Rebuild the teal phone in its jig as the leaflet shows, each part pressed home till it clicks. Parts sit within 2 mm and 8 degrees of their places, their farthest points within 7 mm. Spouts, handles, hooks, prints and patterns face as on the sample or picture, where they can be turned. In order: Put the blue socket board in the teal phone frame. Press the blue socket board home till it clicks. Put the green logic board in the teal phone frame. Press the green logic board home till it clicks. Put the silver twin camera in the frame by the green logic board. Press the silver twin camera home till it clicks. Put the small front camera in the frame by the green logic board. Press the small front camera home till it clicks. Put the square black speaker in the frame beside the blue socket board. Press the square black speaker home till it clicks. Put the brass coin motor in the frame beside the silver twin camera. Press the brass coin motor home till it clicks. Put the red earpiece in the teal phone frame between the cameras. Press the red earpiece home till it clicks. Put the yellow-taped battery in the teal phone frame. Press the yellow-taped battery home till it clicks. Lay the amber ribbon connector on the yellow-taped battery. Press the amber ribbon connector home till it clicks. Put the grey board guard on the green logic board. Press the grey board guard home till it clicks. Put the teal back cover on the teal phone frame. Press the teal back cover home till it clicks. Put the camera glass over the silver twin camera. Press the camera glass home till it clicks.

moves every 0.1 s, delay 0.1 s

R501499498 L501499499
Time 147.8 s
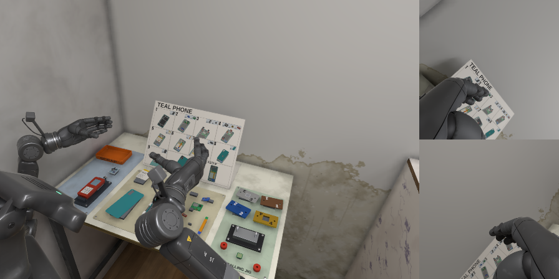C533 R489603395457500590590490543096t515488623i521606624m504606625r487607622l472604602e537663322 L419626456600491497496497400096t515512623i521394624m504394625r487393622l472396602e355703406

B503496500
B510486498
L503498499 B519473497
B526462496
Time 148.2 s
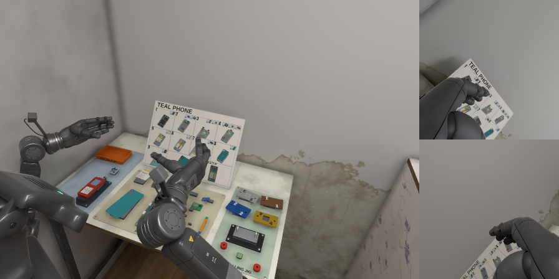C533 R492602394458500591590490542096t515488623i521606624m504606625r487607622l472604602e539663321 L422627456599490496496497400096t515512623i521394624m504394625r487393622l472396602e358703405

B530456496
B529458495
B524465496
B516476497
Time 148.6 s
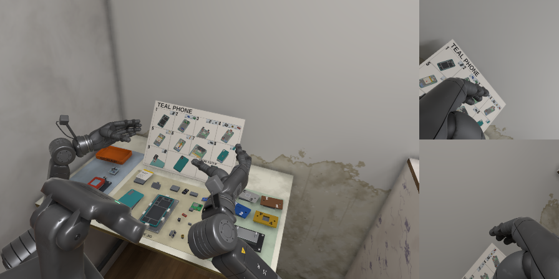C533 R520603389459500591591491541096t515488623i521606624m504606625r487607622l472604602e565663316 L451626452600492495495497400096t515512623i521394624m504394625r487393622l472396602e384703403

B507490499
hold
hold
hold
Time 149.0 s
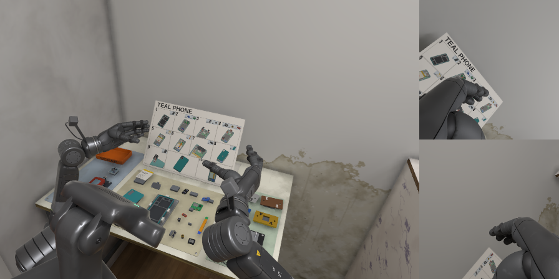C533 R521602389459500591591490541096t515488623i521606624m504606625r487607622l472604602e567663316 L452626452599491495495497400096t515512623i521394624m504394625r487393622l472396602e387703402

hold
R505500501
hold
hold
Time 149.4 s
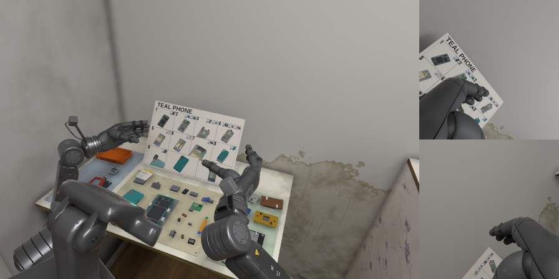C533 R522603389459500591591490541096t515488623i521606624m504606625r487607622l472604602e568663315 L453626452599491495494497400096t515512623i521394624m504394625r487393622l472396602e387703403

hold
hold
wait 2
R501495498e492502502 L501494498e499496499
R500488497e483503502 L500488497e499490497
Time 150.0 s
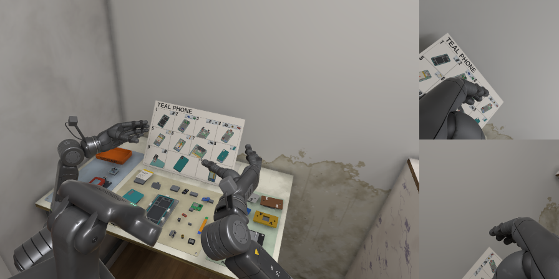C533 R522603389459500591591490541096t515488623i521606624m504606625r487607622l472604602e567664316 L453626452599491495494497400096t515512623i521394624m504394625r487393622l472396602e387702403

R500481496501500500500e478500500 L500481496501500500500e499482495
R500476496e478496497 L500476496e499477494
R501473496e478490496 L501472497e498473496
R501470498e478486496 L501469499e497470498
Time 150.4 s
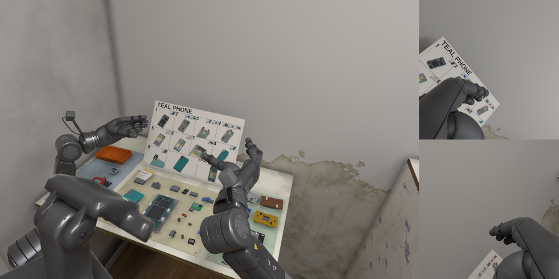C533 R521595388459500591591489541096t515488623i521606624m504606625r487607622l472604602e559662320 L452619451599490495494497400096t515512623i521394624m504394625r487393622l472396602e386694402

R501473499e483485495 L501473499e498473497
R501476500e486486494 L501475499e500475496
R501478499e489486493 L501477499e501477495
R501477499e489485493 L501476499e501476496
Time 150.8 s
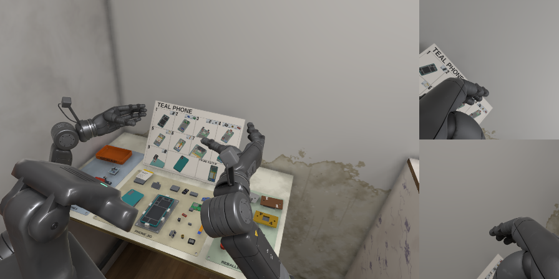C533 R521584388459500591591490541096t515488623i521606624m504606625r487607622l472604602e553655321 L452608451599491495494497400096t515512623i521394624m504394625r487393622l472396602e385683401

R501477499e489484494 L501477499e500476496
R501477499e488484495 L501477500e500476496
R501477500e488484495 L501477500e500476497
R502477500e488483495 L501476500e500476497
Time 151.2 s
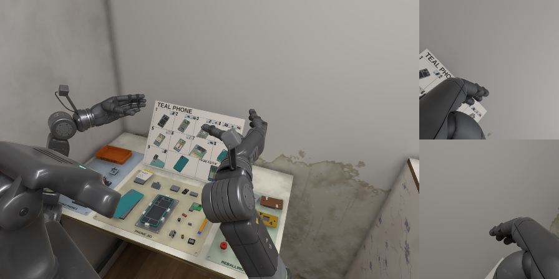C533 R521575388459500591591489541096t515488623i521606624m504606625r487607622l472604602e548649321 L452599451599491495494497400096t515512623i521394624m504394625r487393622l472396602e384673400

R501478500e488484495 L502478499e501477497
R502478500e488483496 L502478500e501477497
R502477500e487483496 L501477500e500477497
R501478500e486483496 L501477500e500477497
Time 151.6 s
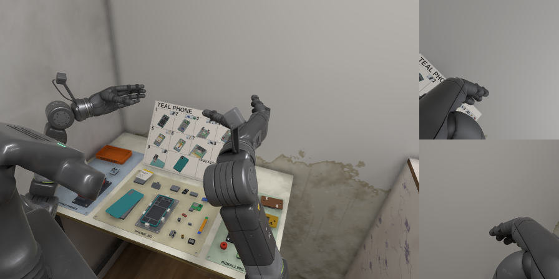C533 R521566388459500591591490541096t515488623i521606624m504606625r487607622l472604602e543642321 L452590451599491495494497400096t515512623i521394624m504394625r487393622l472396602e384664399

R501479500e484484497 L501478500e500477497
R501480500e483485497 L501480500e501479497
R502485500e483489495 L501484500499500500500e502482495
R501491500e483495496 L502491499e502489496
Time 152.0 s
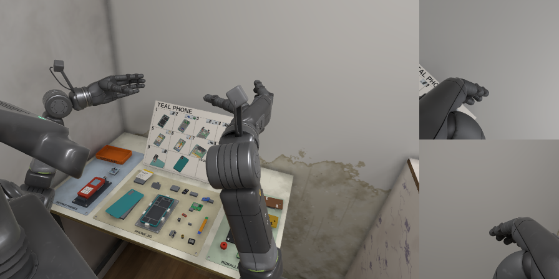C533 R521559389459500591591490541096t515488623i521606624m504606625r487607622l472604602e537637323 L452582452599491495494497400096t515512623i521394624m504394625r487393622l472396602e383655398

Re486499498
R501499499
R501498498500500500500
hold
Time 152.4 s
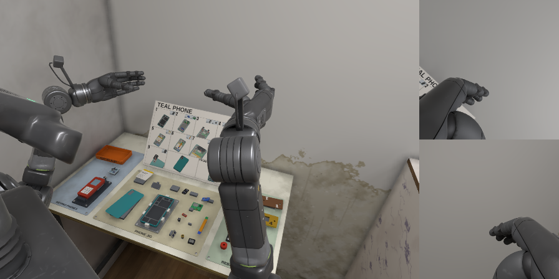C533 R522558389459500591591490541096t515488623i521606624m504606625r487607622l472604602e534637324 L453581452599491495494496400096t515512623i521394624m504394625r487393622l472396602e383654397

hold
hold
B508498494
B521495485
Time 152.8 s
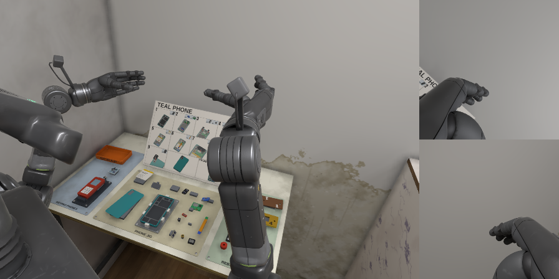C533 R522557389459500591591490541096t515488623i521606624m504606625r487607622l472604602e534637324 L453581452599491495494497400096t515512623i521394624m504394625r487393622l472396602e383654397

R504500503 L503499503 B534492476
B538490473
B535491475
B522494484
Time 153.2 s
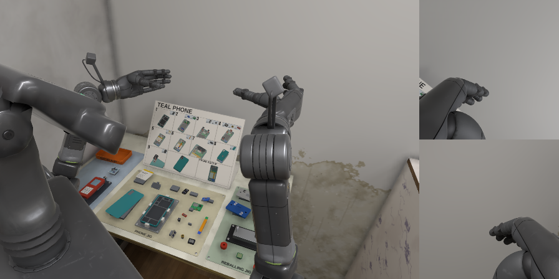C533 R544558393466500594594491533096t515488623i521606624m504606625r487607622l472604602e549637325 L480582461599492487487496401096t515512623i521394624m504394625r487393622l472396602e405654410

hold
hold
hold
hold
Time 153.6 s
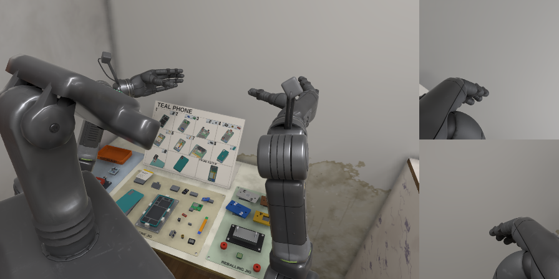C533 R542556390467500594594489533096t515488623i521606624m504606625r487607622l472604602e551637326 L479580459599490486486497401096t515512623i521394624m504394625r487393622l472396602e407655411

hold
hold
hold
hold
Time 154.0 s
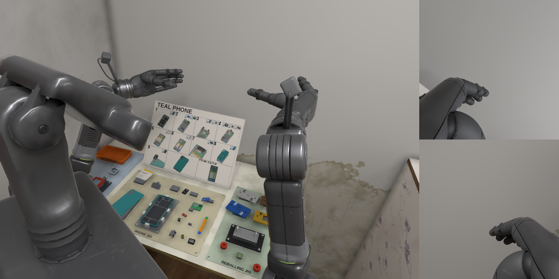C533 R545558392467500594594490533096t515488623i521606624m504606625r487607622l472604602e551637325 L482581460599491486486496401096t515512623i521394624m504394625r487393622l472396602e408654412

R499498496500500500500
hold
hold
E507504
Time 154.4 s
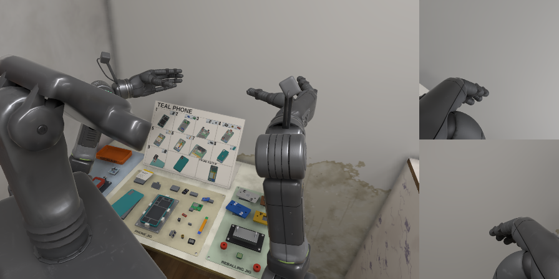C533 R544557391467500594594490533096t515488623i521606624m504606625r487607622l472604602e551637325 L481581460599491486486497401096t515512623i521394624m504394625r487393622l472396602e408654412

E529516
E561534
E591551
E606560
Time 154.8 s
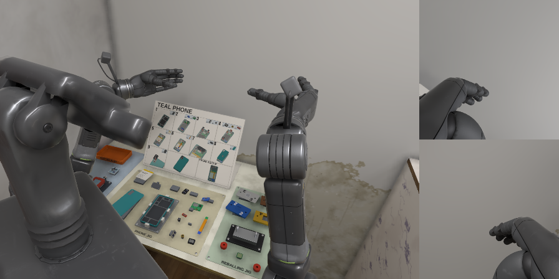C533 R545557391467500594594490533096t515488623i521606624m504606625r487607622l472604602e551637325 L482581460599491486486497401096t515512623i521394624m504394625r487393622l472396602e408654412

E601557
E575542
hold
hold
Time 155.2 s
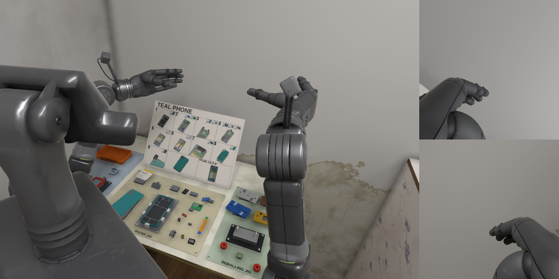C533 R545557391467500594594490533096t515488623i521606624m504606625r487607622l472604602e551637325 L481581460599491486486497401096t515512623i521394624m504394625r487393622l472396602e408654412

hold
hold
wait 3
Lm500501500
Li498500500m500515500r500508501l500501501
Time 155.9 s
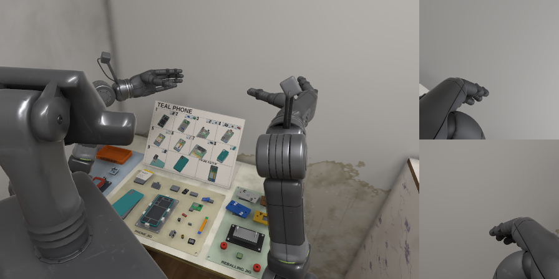C533 R545557391467500594594490533096t515488623i521606624m504606625r487607622l472604602e551637325 L481581460599491486486497401096t515512623i521394624m504394625r487393622l472396602e408654412

Li496500500m500547485r500538496l502520507
Li495500500m501555465r502563471l505552498
Lm502543453r502555450l507563471
Li498500500m502519463r503528451l505543452
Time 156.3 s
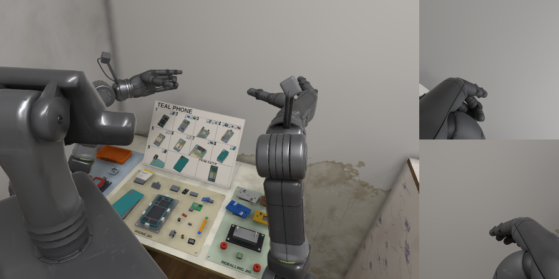C533 R545557391467500594594490533096t515488623i521606624m504606625r487607622l472604602e551637325 L481581460599491486486497401074t515512623i516395624m505451593r489455596l476447601e408654412

Ll502514460
Ll500500481
Lr500500497
L501500499r500500498l501500498
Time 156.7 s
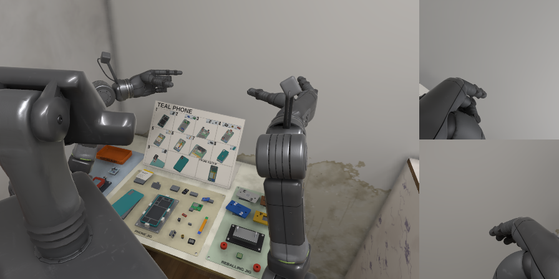C533 R545557391467500594594490533096t515488623i521606624m504606625r487607622l472604602e551637325 L481581460599491486486497401072t515512623i516395624m506457575r490460568l478461561e408654412

L504506499500499503500
L509518501501497508500
L515533501502495515500
L518549502503494521500
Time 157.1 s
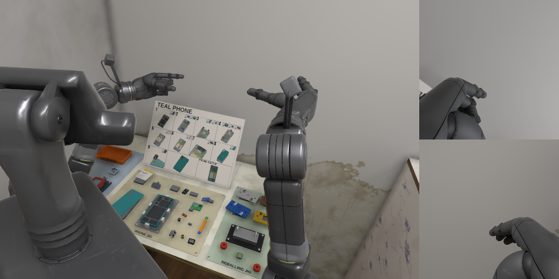C533 R545557391467500594594490533096t515488623i521606624m504606625r487607622l472604602e551637325 L485588461599501489489496401072t515512623i516395624m506457575r490460566l479461560e406655411

L519563501504493526500
L517574498505493530500
L513583494507494534500
L507588489509495537500
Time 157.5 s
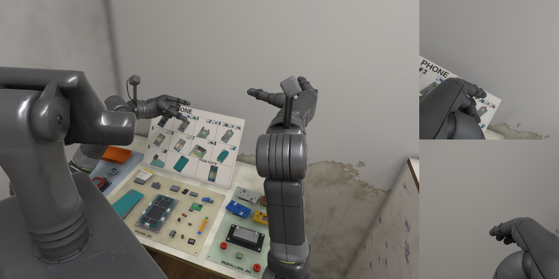C533 R545557391467500594594490533096t515488623i521606624m504606625r487607622l472604602e551637325 L491618461592539500499501400072t515512623i516395624m506457575r490460566l479461560e400656406

L499590484510496539500e476500485
L491586479512497538500e475498485
L484580474513499537500e475496484
L479572471513502535500e477496484
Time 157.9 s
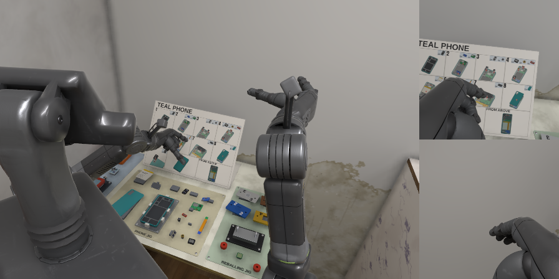C533 R545557391467500594594490533096t515488623i521606624m504606625r487607622l472604602e551637325 L488651456565575511499515401072t515512623i516395624m506457575r490460566l479461560e393657401

L477561469512504532500e478495486
L476551468511505529500e480494487
L477540468511505525500e482493488
L480531470510505520500e484493489
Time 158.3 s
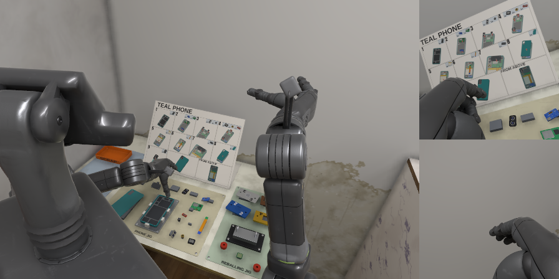C533 R545557391467500594594490533096t515488623i521606624m504606625r487607622l472604602e551637326 L477675444530593523485529405072t515512623i516395624m506457575r490460566l479461560e384655395

L483523475508505516500
L487516481505504512500
L492509487503503508500
L496504492502502504500
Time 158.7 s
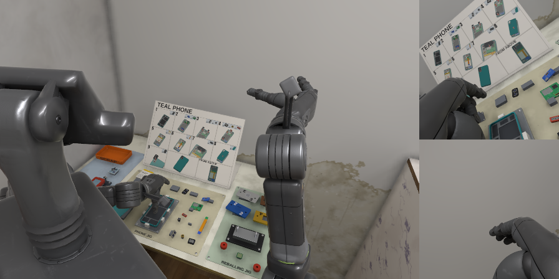C533 R544557391467500594594490533096t515488623i521606624m504606625r487607622l472604602e551637325 L470685435511594532472534410072t515512623i516395624m506457575r490460566l479461560e378653391

hold
hold
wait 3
L502498499
hold
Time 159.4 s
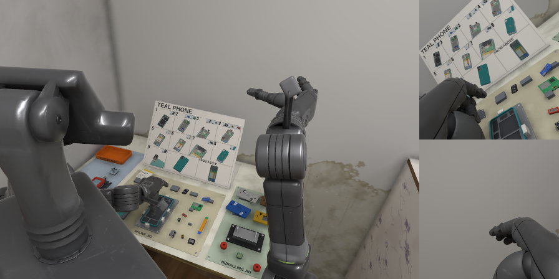C533 R544557391467500594594490533096t515488623i521606624m504606625r487607622l472604602e551637325 L469685434511594533471534411072t515512623i516395624m506457575r490460566l479461560e378653390

hold
hold
L502500501t500498501i500502501
L505500502t500494502i500506502m500500499
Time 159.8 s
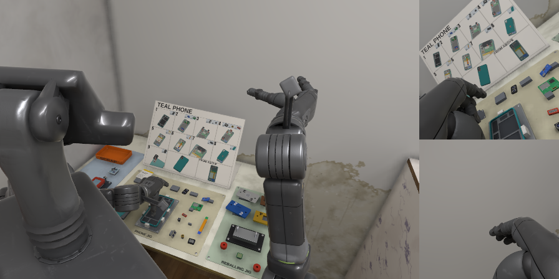C533 R544557391467500594594490533096t515488623i521606624m504606625r487607622l472604602e551637325 L470685434511594533471534411071t515512623i516395624m506457575r490460566l479461560e378653391

L510501503t500498501i500502501m500499500
L514502505t500494501i500505501
L517503507498500499500t500491500i500509500
L518504509496500498500t500488500i500510500e515507509
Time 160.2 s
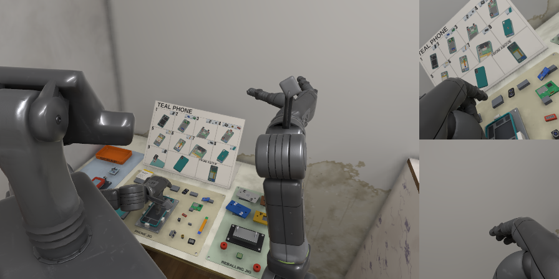C533 R544557391467500594594490533096t515488623i521606624m504606625r487607622l472604602e551637325 L474686436511594532471533410061t515505625i516403626m506456574r490460566l479461560e383657392

L519503510495501497500m500501500
L519503509494501497500t500495497i499508491
L519503509494501496500t500493492i500511483
L519504509494501496500t500489484i500511483
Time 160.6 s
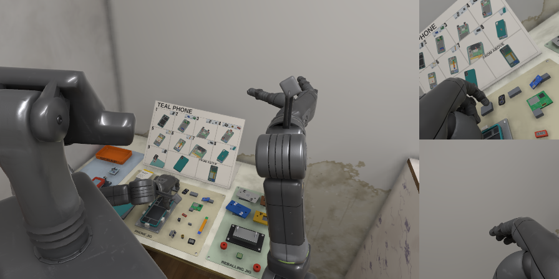C533 R545557391467500594594490533096t515488623i521606624m504606625r487607622l472604602e551637326 L481688440514596525471528408045t515495623i515415622m506457575r490460566l479461560e388658394

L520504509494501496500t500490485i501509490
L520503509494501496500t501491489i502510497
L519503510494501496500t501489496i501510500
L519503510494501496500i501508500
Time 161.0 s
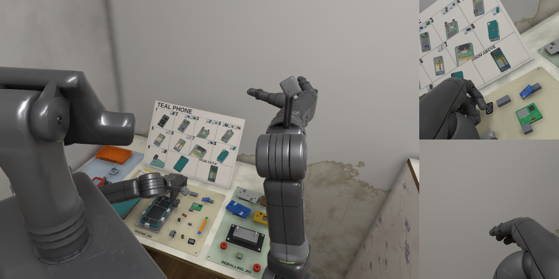C533 R545557391467500594594490533096t515488623i521606624m504606625r487607622l472604602e551637326 L489690443520597517472522407025t516483607i517428608m506457574r490460566l479461560e394661397

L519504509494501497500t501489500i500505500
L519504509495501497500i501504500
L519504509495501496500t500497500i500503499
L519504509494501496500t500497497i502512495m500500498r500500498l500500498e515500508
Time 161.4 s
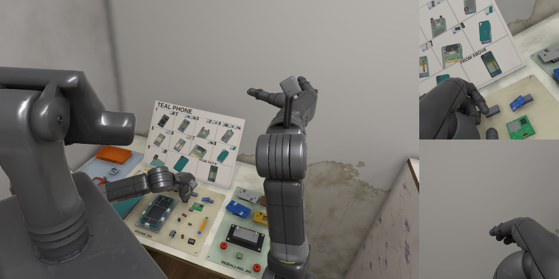C533 R545557391467500594594490533096t515488623i521606624m504606625r487607622l472604602e551637326 L498692447525597507471515405009t517470607i518435608m506457574r490460566l479461560e403663399

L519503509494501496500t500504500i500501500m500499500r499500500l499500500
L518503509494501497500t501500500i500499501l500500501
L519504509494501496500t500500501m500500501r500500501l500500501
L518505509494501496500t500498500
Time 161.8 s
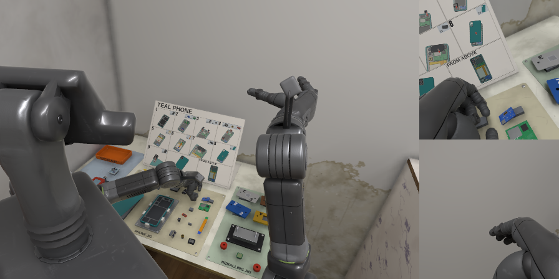C533 R545557391467500594594490533096t515488623i521606624m504606625r487607622l472604602e551637325 L505694451530595499470508405009t518471607i518437608m506456574r490460566l479461560e410663402

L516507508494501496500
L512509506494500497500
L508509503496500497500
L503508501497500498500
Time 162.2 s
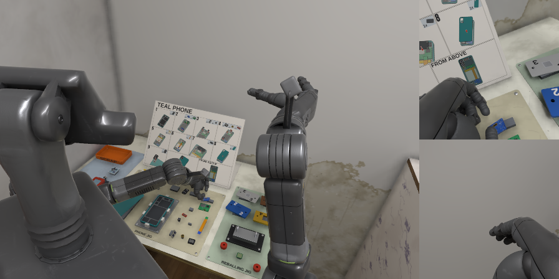C533 R545557391467500594594490533096t515488623i521606624m504606625r487607622l472604602e551637325 L511698454534594491470501405008t518470606i518437608m506457574r490460566l479461560e415664403

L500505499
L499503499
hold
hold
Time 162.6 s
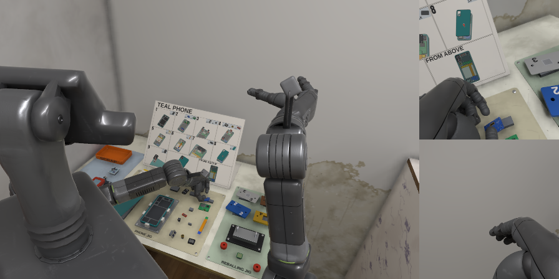C533 R545557391467500594594490533096t515488623i521606624m504606625r487607622l472604602e551637325 L511700454535593489470500405008t518470606i518437608m506457574r490460566l479461560e414664403

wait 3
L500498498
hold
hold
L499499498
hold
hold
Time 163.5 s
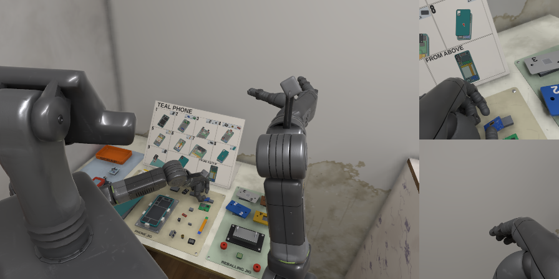C533 R545557391467500594594490533096t515488623i521606624m504606625r487607622l472604602e551637325 L511700453535593489470500405008t518470606i518437608m506457574r490460566l479461560e414664403

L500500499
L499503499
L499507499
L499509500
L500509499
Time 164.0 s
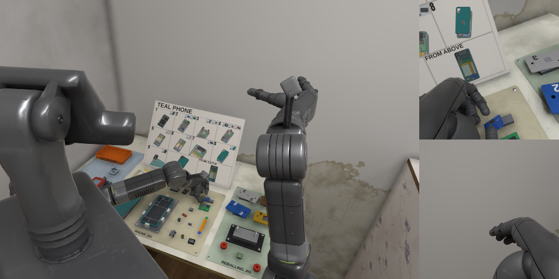C533 R545557391467500594594490533096t515488623i521606624m504606625r487607622l472604602e551637325 L510702454535593489470500405008t518470606i518437608m506457574r490460566l479461560e414665402

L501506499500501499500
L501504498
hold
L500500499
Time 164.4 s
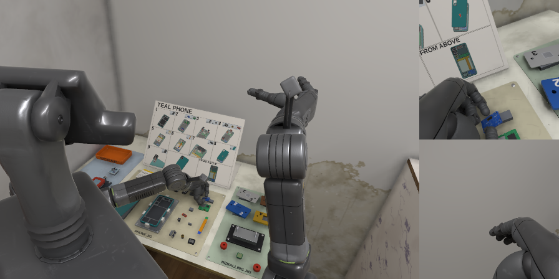C533 R545557391467500594594490533096t515488623i521606624m504606625r487607622l472604602e551637325 L511705454535593489469500405008t518470606i518437608m506457574r490460566l479461560e414665401

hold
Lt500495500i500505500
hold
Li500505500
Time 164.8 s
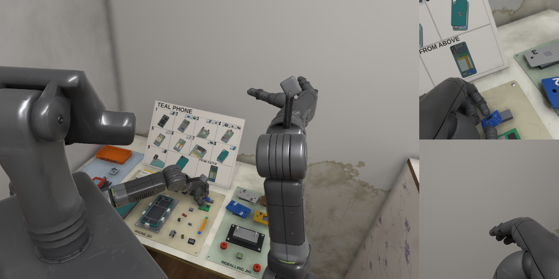C533 R545557391467500594594490533096t515488623i521606624m504606625r487607622l472604602e551637325 L511705454536593489469501405006t517468607i518439609m506457574r490460566l479461560e414665401

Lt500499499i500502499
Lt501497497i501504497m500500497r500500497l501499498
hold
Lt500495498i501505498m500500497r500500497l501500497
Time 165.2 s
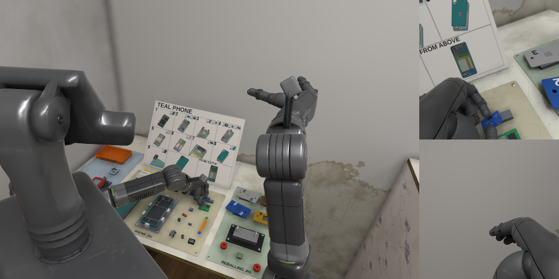C533 R545557391467500594594490533096t515488623i521606624m504606625r487607622l472604602e551637325 L511705454535593489469501405006t518468606i518439608m506457572r490460564l479460558e414665401

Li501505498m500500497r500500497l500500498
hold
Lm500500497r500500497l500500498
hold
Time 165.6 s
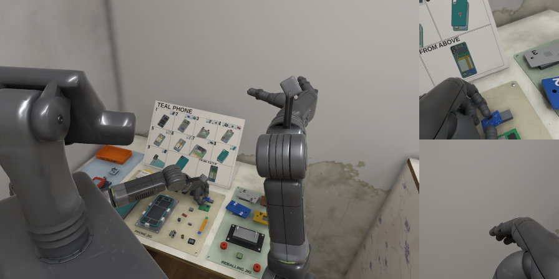C533 R545557391467500594594490533096t515488623i521606624m504606625r487607622l472604602e551637325 L511705454536593489469501405006t518468607i518439608m506457568r490460560l479460555e414665401

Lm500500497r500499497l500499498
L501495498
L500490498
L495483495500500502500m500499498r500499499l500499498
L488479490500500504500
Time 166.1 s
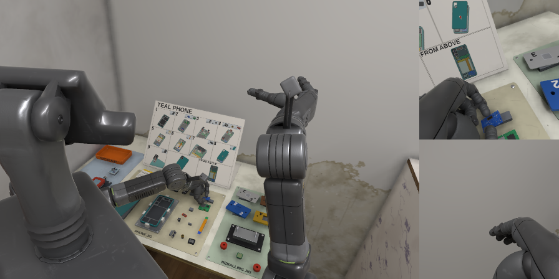C533 R545557391467500594594490533096t515488623i521606624m504606625r487607622l472604602e551637325 L510702453535593489469500405006t517468607i518439608m506457566r490459558l478459553e414665402

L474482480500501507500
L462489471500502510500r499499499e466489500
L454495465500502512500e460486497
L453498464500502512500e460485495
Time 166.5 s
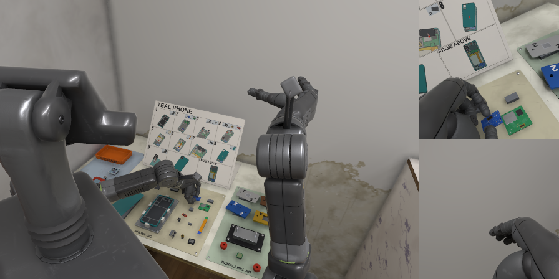C533 R545557391467500594594490533096t515488623i521606624m504606625r487607622l472604602e551637326 L496697444523597489468497405006t517468607i518439608m506456564r490458557l478459552e402661402

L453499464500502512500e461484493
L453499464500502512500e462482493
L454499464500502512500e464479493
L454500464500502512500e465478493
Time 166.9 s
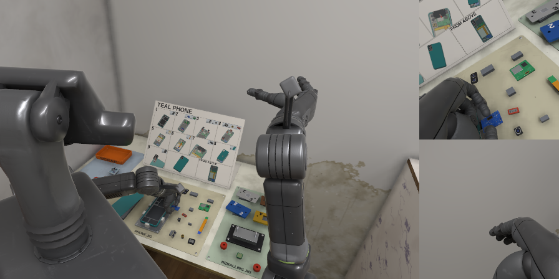C533 R545557391467500594594490533096t515488623i521606624m504606625r487607622l472604602e551637325 L480697432510599489466493406006t517468607i518439608m506456564r490458557l478459552e390656400

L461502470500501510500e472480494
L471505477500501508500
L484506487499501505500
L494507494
